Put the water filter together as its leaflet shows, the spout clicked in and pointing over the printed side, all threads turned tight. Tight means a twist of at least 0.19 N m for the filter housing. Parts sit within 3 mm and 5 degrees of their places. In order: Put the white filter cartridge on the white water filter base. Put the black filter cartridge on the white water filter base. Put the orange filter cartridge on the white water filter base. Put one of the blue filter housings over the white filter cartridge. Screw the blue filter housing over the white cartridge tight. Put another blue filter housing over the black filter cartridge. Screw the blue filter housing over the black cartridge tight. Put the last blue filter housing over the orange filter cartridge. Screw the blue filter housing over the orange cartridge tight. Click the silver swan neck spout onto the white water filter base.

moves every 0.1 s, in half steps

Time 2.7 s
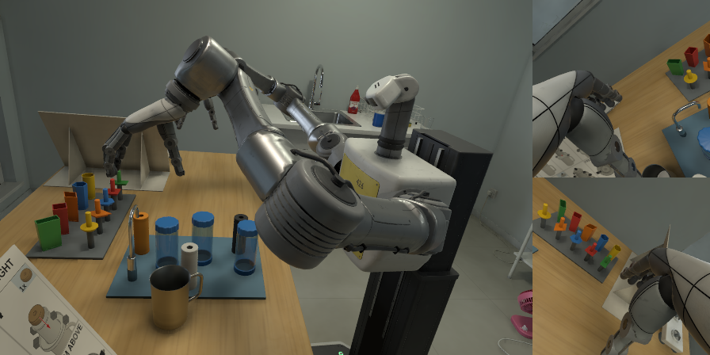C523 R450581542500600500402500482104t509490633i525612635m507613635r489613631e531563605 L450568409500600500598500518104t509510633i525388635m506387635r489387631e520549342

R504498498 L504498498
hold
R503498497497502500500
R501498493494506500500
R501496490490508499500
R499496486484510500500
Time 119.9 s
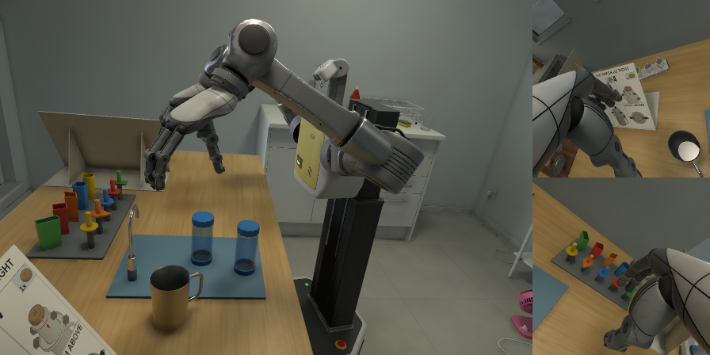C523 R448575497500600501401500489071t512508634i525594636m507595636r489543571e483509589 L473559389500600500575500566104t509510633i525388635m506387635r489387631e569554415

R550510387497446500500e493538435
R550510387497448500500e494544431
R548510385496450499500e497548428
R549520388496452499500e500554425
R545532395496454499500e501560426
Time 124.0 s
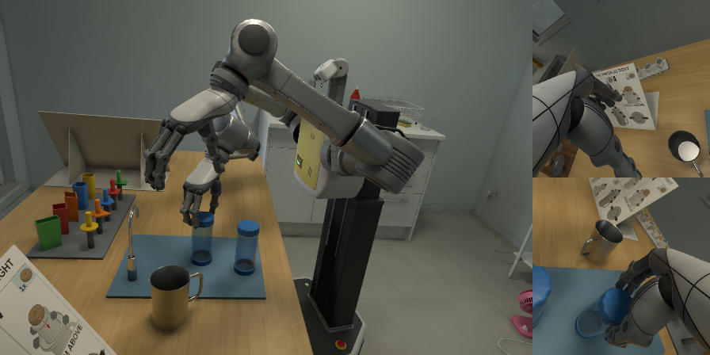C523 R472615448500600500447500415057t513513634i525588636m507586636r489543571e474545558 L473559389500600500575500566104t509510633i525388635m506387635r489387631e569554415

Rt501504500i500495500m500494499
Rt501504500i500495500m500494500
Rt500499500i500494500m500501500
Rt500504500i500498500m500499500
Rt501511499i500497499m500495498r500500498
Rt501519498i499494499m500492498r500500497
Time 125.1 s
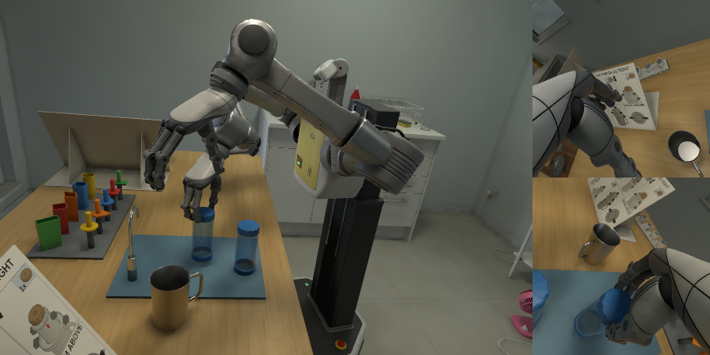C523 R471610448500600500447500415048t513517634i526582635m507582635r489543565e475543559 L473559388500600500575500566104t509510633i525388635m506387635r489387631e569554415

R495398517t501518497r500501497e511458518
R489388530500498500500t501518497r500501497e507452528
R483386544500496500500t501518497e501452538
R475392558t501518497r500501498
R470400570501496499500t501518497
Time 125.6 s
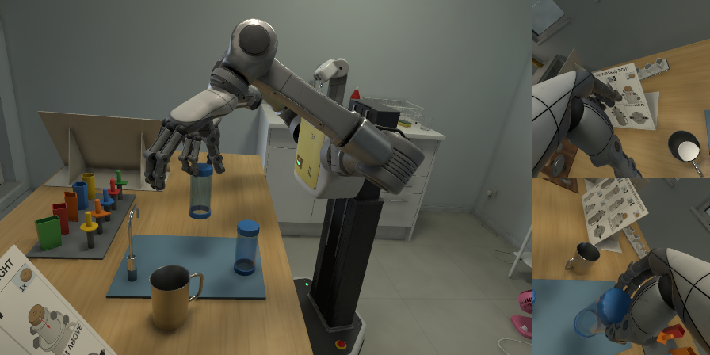C523 R468583456499600499449499414048t513517634i526582635m507581635r489545562e475529570 L473559389500600500575500566104t509510633i525388635m506387635r489387631e569554415

R464408580501496499500t501518497r500502499
R459418589500496500500t501518497e480472573
R455428596501496501500t501518497e481476579
R454436601503496500500t501519497e479486581
R451446603501496499500t501519497i499491499e479494583
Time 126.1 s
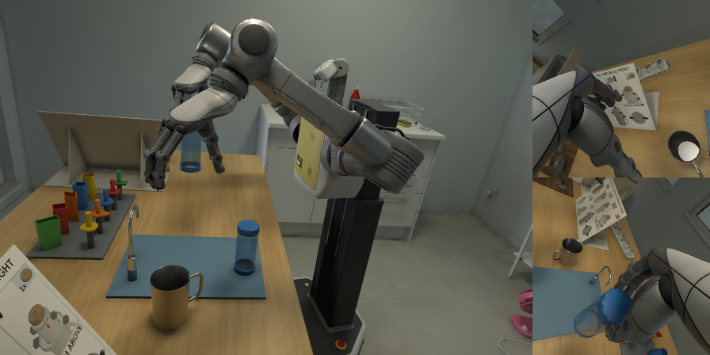C523 R455560481499600499453499412048t513517634i526582635m507581635r489547560e469522593 L473559389500600500575500566104t509510633i525388635m506387635r489387631e569554415

R448454606501496499500t501518497e481498585
R448460609501496499500t501518497e481504585
R447464611503494500500t501519497e485508583
R447470611t501519497e489512581
R449472612501496499500t501519497e491516580
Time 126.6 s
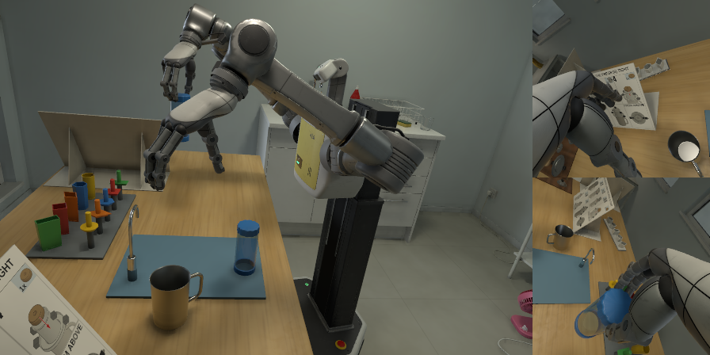C523 R441549511499600499457499410048t513517634i526582635m507581635r489547560e465522619 L473559389500600500575500566104t509510633i525388635m506387635r489387631e569554415

R447476614501496499500t501519497e493518577
R444478614500496500500t501519497e497518572
R444480614503496500500t501519497e500520567
R446478612503496500500t501519497e502518558
R446478612501496499500t501519497e503518554
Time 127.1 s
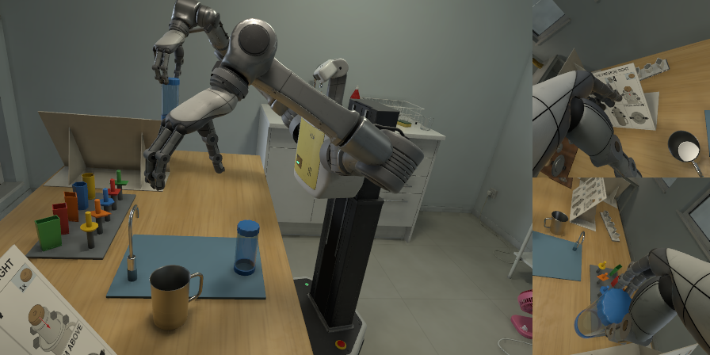C523 R427544538500600500460499408048t513517634i526582635m507581635r489547560e465527640 L473559389500600500575500566104t509510633i525388635m506387635r489387631e569554415

R447478614500496500500t502519497e504518549
R447478614500496500500t502519497e505516542
R446480612503496500500t502519497e505514531
R450490605503496500500t502519497e503514527
R457506593t502519497
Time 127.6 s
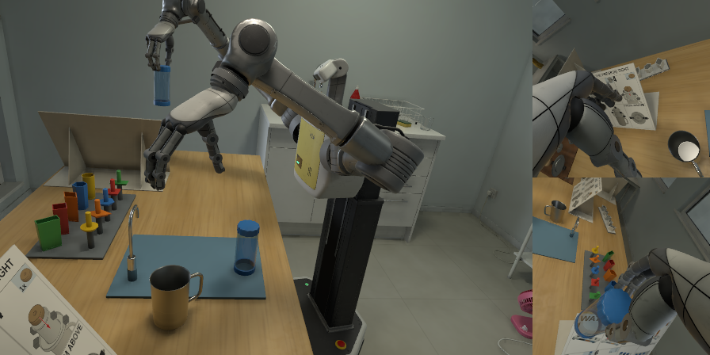C523 R411538571500600499464499407048t513517634i526582635m507581635r489547560e467531653 L473559389500600500575500566104t509510633i525388635m506387635r489387631e569554415

R464528580500498500500t502519497
R469552568500496500500t502519497
R475580552t502519497
R483600541501498501500t502519497e501544544
R489604528t502519497e504538538
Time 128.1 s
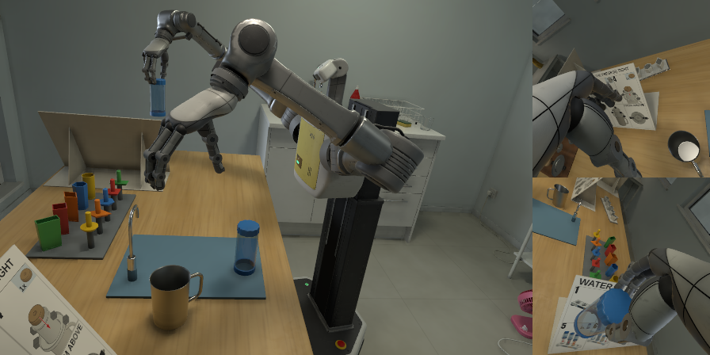C523 R403553586500600500466499406048t513517634i526582635m507582636r489547560e468541665 L473559389500600500575500566104t509510633i525388635m506387635r489387631e569554415

R497594516500498500500t502519497
R501574508t502519497
R502550504500498500500t502519497
R501524501t502519497
Rt502519497
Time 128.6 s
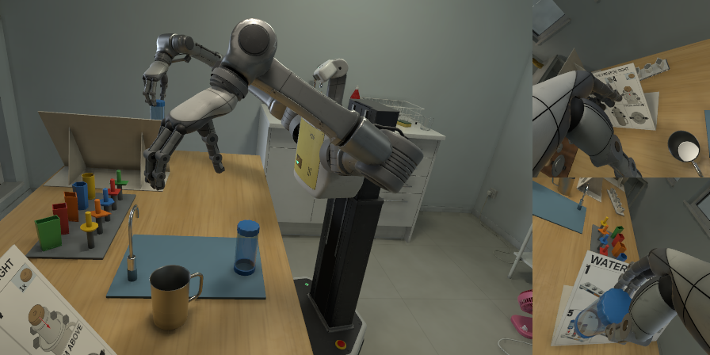C523 R402574589500600500468500405048t513517634i526582635m507581636r489547560e469548671 L473559389500600500575500566104t509510633i525388635m506387635r489387631e569554415

R503498503t502519497
Rt502519497
Rt502519497
Rt502519497
R503498500t502519497
Rt502519497
Rt502519497
Rt502519497
Rt502519497
Rt502519497
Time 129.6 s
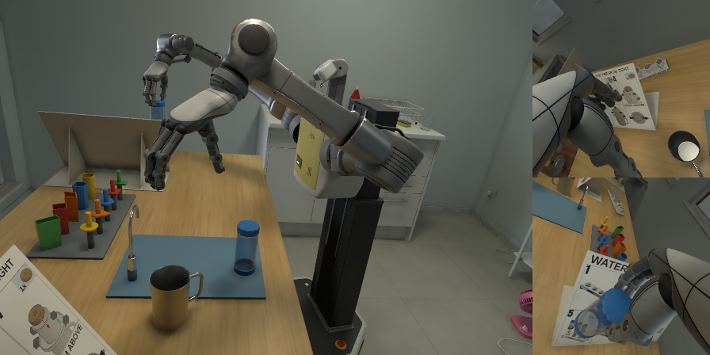C523 R402574589500600500468500405048t513517634i526582635m507581636r489547560e469548671 L473559389500600500575500566104t509510633i525388635m506387635r489387631e569554415

Rt502519497 B499496503
Rt502519497 B496484513
Rt502519497 B493469526
Rt502519497 B490458536
Rt502519497 B489452540
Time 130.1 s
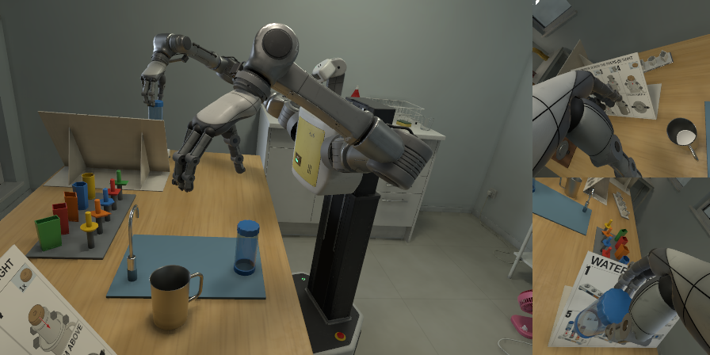C523 R400574588500600500474500404048t513517634i526582635m507581636r489547560e461548676 L483560392500600501571500570104t509510633i525388635m506387635r489387631e579554427

B489453539
B491461533
B494474522
B497489509
hold
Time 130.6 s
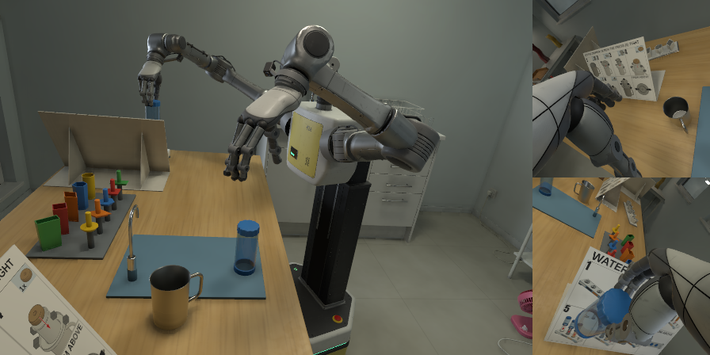C523 R397574590500600500485500401048t513517634i526582635m507581635r489547560e449548681 L501559404500600500563500578104t509510633i525388635m506387635r489387631e592554445

hold
hold
hold
hold
hold
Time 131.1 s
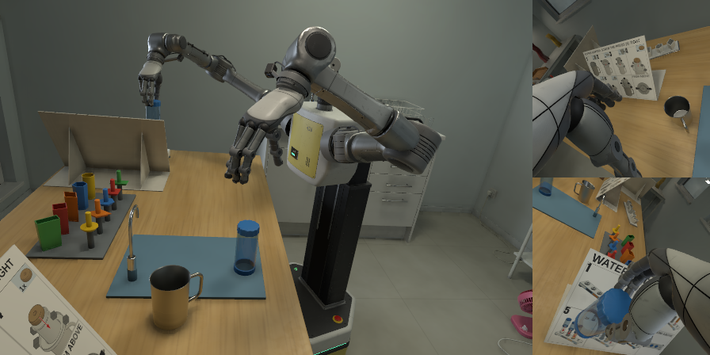C523 R398574589500600500485500401048t513517634i526582635m507581636r489547560e450548681 L502559403500600500563500578104t509510633i525388635m506387635r489387631e592554445

hold
R503498500
hold
R499498507
R489496522
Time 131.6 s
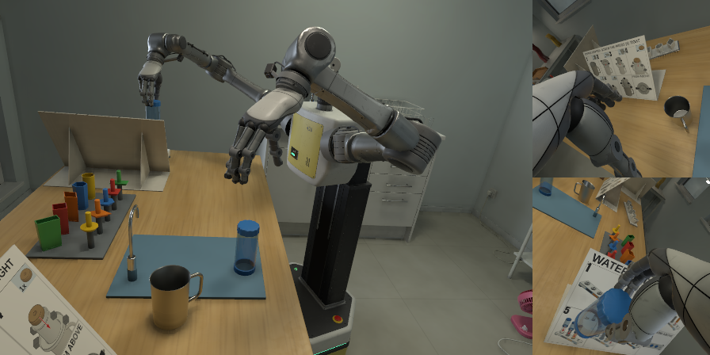C523 R398574589500600500485500401048t513517634i526582635m507581636r489547560e450548681 L502559403500600500563500578104t509510633i525388635m506387635r489387631e592554445

R474494538500498500500
R458492556500496500500
R446490573500496500500
R438492584500494500500
R433490590500494500500e492500482
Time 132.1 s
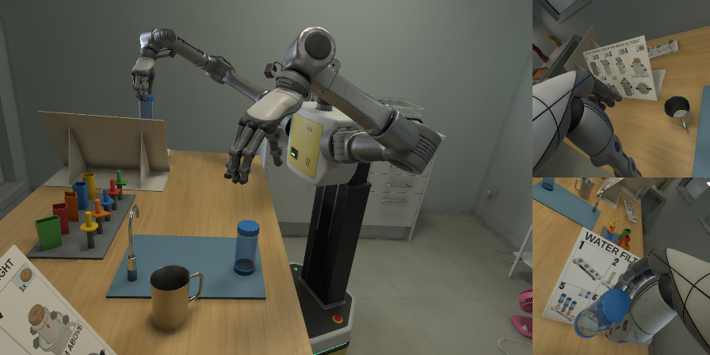C523 R385572605500600500488500401048t513517634i526582635m507581635r489547560e449550682 L502559403500600500563500578104t509510633i525388635m506387635r489387631e592554445

R432490592501494501500
R436488587501494501500
R446492575503496500500
R457496561503496500500
R473504540
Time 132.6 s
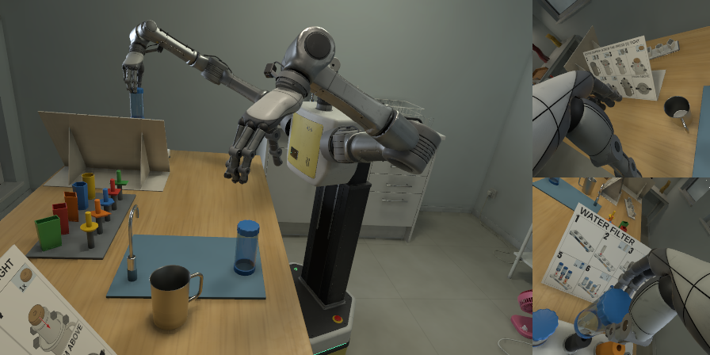C523 R368571627501600499494499400048t513517634i526582635m507581635r489547560e445550672 L502559403500600500563500578104t509510633i525388635m506387635r489387631e592554445

R486510522
R496508510
hold
hold
hold
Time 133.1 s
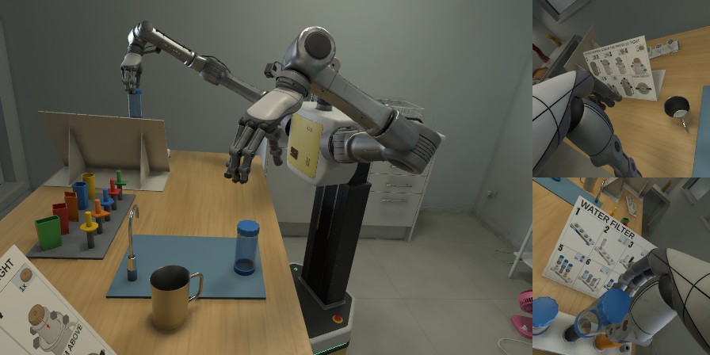C523 R366573630500600500494500400048t513517634i526582635m507581635r489547560e444551670 L502559403500600500563500578104t509510633i525388635m506387635r489387631e592554445

hold
hold
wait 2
R506518500500500503500
R506540500
R504548504501494501500e497522513
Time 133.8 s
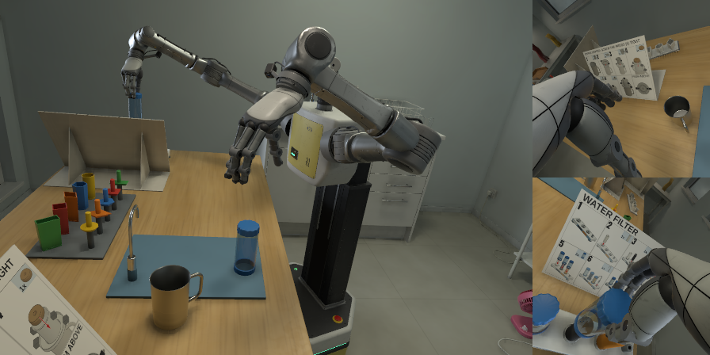C523 R366579630499600501495501400048t513517634i526582635m507581636r489547560e445553674 L502559403500600500563500578104t509510633i525388635m506387635r489387631e592554445

R503546503500484500500e495516493
R503552500500470500500
R503560500500460500500
R503566500500454500500
R503564500500454500500
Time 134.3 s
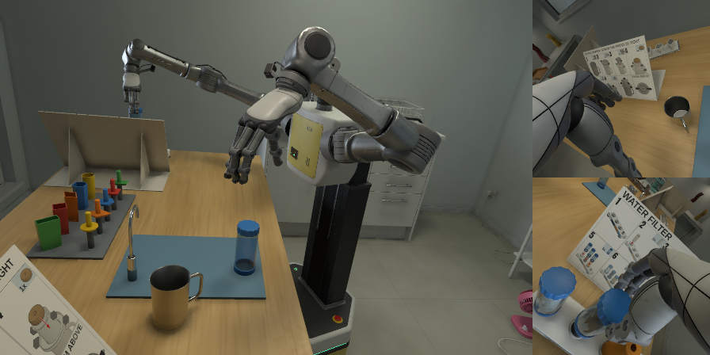C523 R366595630498600500528501404048t513517634i526582635m507581636r489547560e440560668 L502559403500600500563500578104t509510633i525388635m506387635r489387631e592554445

R506556500500462500500
R507546501500472500500
R507532501501486499500
R506520500503496500500
R506510502
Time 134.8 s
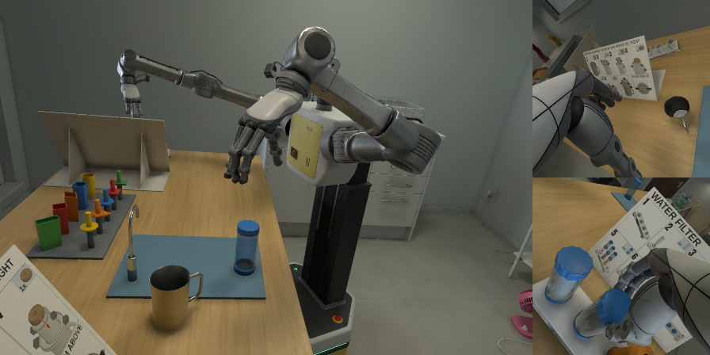C523 R366605629498600501544501410048t513517634i526582636m507582636r489547560e437565659 L502559403500600500563500578104t509510633i525388635m506387635r489387631e592554445

R506502502
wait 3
Ri498490499
hold
R506500502
hold
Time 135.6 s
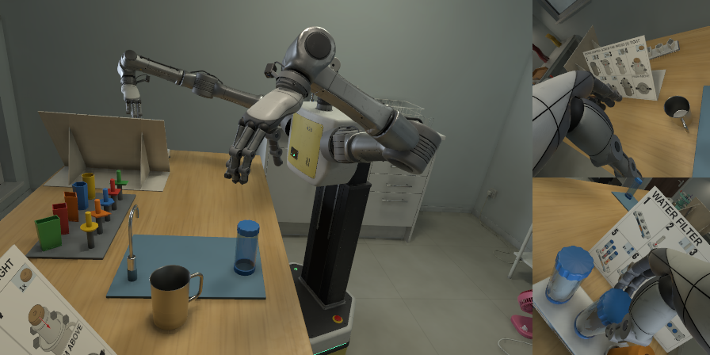C523 R366605629498600501544501410048t513517634i526582636m507582636r489547560e437566660 L502559403500600500563500578104t509510633i525388635m506387635r489387631e592554445

hold
R503500503500534500500e516494560
R501500501500568500500
R503500505497584500500
R500500506497596500500e558482610
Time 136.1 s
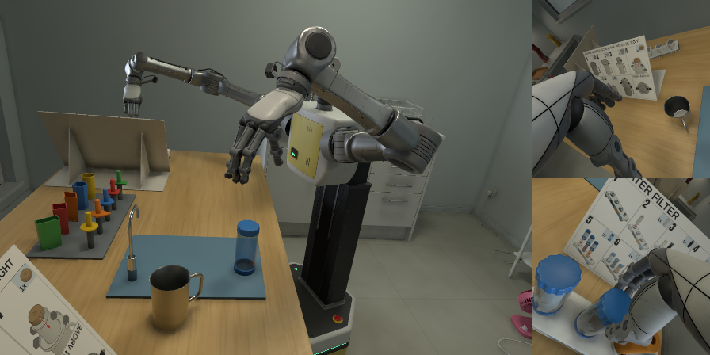C523 R366605629499600502504502400048t513517634i526582636m507582636r489547560e444564680 L502559403500600500563500578104t509510633i525388635m506387635r489387631e592554445

R502502504499604501500
R502502504499604501500
R502502504499600501500
R502502504499598501500
R502502504499600501500
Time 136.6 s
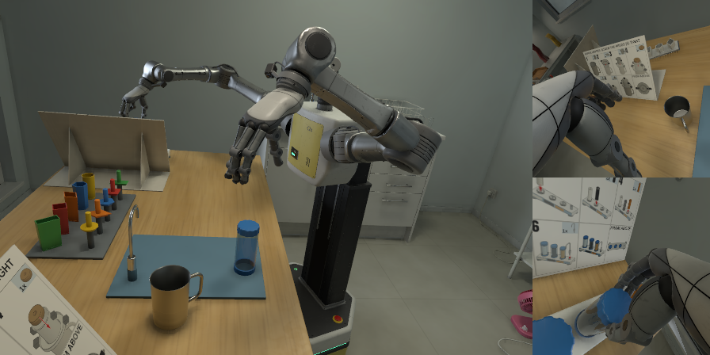C523 R366606630501600502426503432048t513517634i526582636m507582636r489547560e456557697 L502559403500600500563500578104t509510633i525388635m506387635r489387631e592554445

R503502505500604503500e497486489
R502502507501606501500
R502502507501608501500
R502502507503610500500
R502502507501610499500e451498416
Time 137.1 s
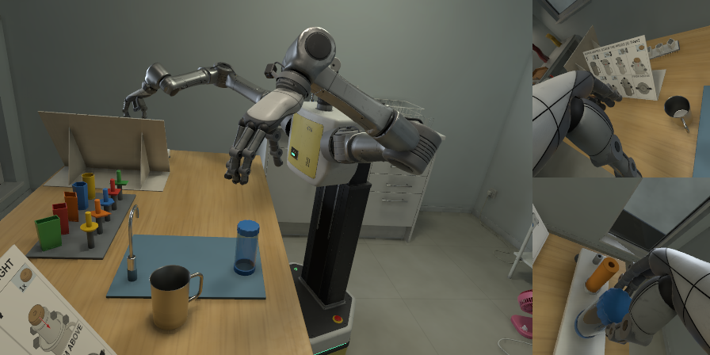C523 R366606630502600499406502535048t513517634i526582636m507582636r489547560e451555689 L502559403500600500563500578104t509510633i525388635m506387635r489387631e592554445

R502502507501608499500e453486402
R505502507504608498500
R505502507504610498500e461498390
R506504505503610497500e472482378
R506504505503608497500e481470362
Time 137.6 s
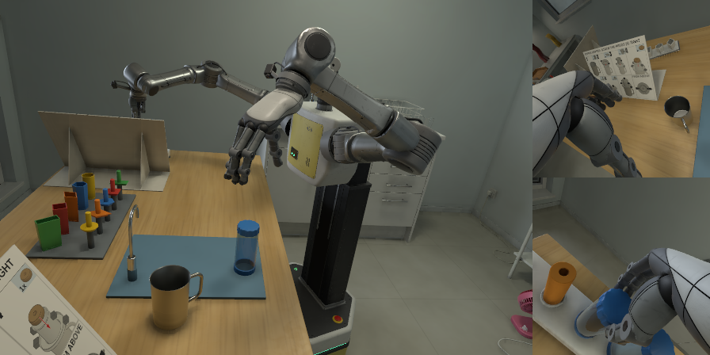C523 R366606630501600497483503599048t513516634i526581636m507580635r489547560e441551662 L502559403500600500563500578104t509510633i525388635m506387635r489387631e592554445

R506504505503602497500e486486356
R506502505501596499500i498493499m500493499e483518357
R504500504501570499500e488542390
R506500502503530500500
hold
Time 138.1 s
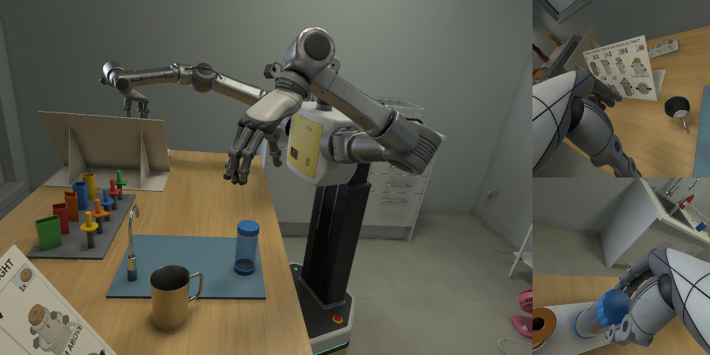C523 R367606630500600498552502586049t513515634i525580636m507580636r489547560e438552635 L501559403500600500563500578104t509510633i525388635m506387635r489387631e592554445

hold
R504498504500500500500
hold
hold
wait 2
R504498504500500500500
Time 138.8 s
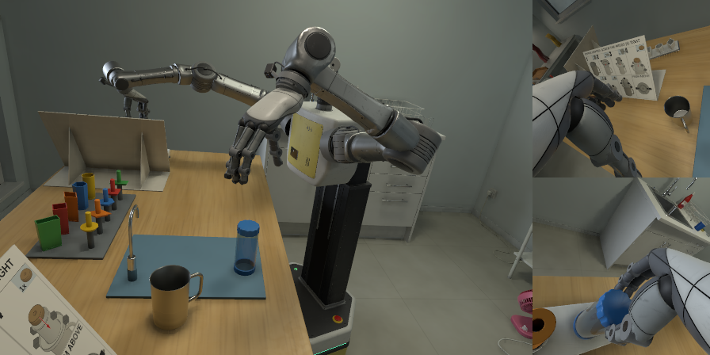C523 R367606630500600498552502585049t513515634i525580636m507580636r489547560e438553635 L502559403500600500563500578104t509510633i525388635m506387635r489387631e592554445

hold
hold
hold
R504500504500496500500t502514498i499495499m500496498
R504502504500494500500t501503500i500499500m500499500
Rt500499500i500501500m500501500
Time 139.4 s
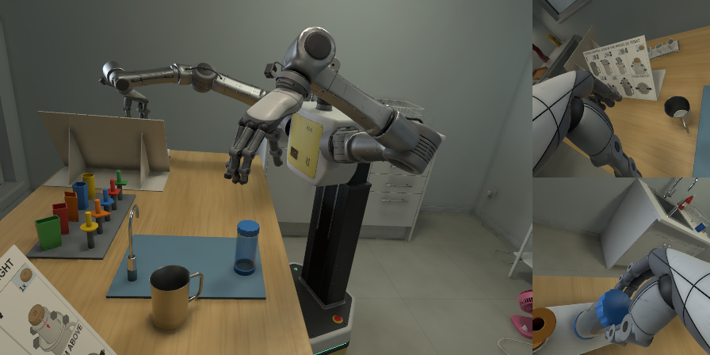C523 R367606630500600498551501586049t513515634i525580636m507580635r489547560e438552635 L502559403500600500563500578104t509510633i525388635m506387635r489387631e592554445

R504502504497496500500
R504502504497494500500i500501500m500501500
R503500503500488500500t500500499i500501500m500502500
R500498503503456500500t500498500i500504500m500504500
R501498501503422503500t499495500i500509500m500509500r500498504
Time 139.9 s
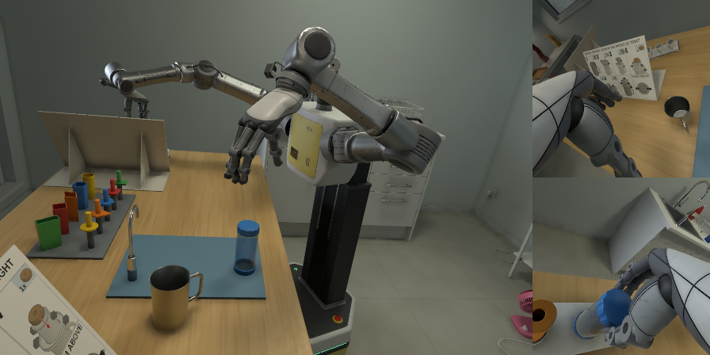C523 R366606631501600499536501593055t512512634i525583636m507583636r489547560e440549640 L502559403500600500563500578104t509510633i525388635m506387635r489387631e592554445

R501496501500402503500t499494500i500509499m500509499r500497507e528444586
R501496501499394501500t500497500m500506500r500497507
R501498501499392501500t500501500i500502500r500499506
R500498500499390501500m500501500r500500504e535488606
R501498501497390500500t500502500
